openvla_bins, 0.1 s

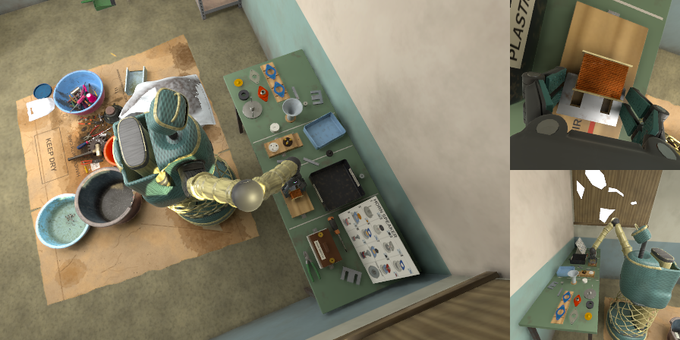R 220 116 1644, 14 61 78, -94 34 -10, 97. Base. Camera 1648, -3 -31 -95

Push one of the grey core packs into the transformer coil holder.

129 130 127 128 128 128 188 128 128 128
